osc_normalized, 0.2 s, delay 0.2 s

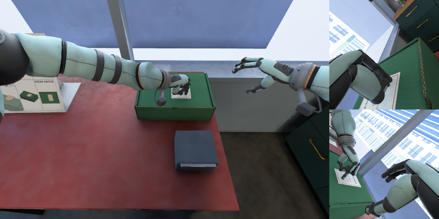R 528 -236 1011, 41 40 -82, 59 57 57, 61, tips 13 2 105, 18 76 106, 4 75 105. L 590 -81 898, 17 -33 -93, -45 81 -37, 0, tips 18 -37 67, 14 -40 105, 5 -37 62. Base. Head 0 39. Camera 184 -2 1294, 63 0 -78, 0 -100 0

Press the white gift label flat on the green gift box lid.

[-0.001, 0.002, 0.001, 0.000, 0.000, 0.000, -0.50, 0.000, 0.000, 0.000, 0.000, 0.000, 0.000, 0.000, 0.000, 0.000, 0.001, 0.002, -0.036, 0.000, 0.000, 0.000, 1.00, 0.000, 0.000, 0.000, 0.000, 0.000, 0.000, 0.000, 0.000, 0.000, 0.000, 0.000, 0.000, 0.000, 0.000]
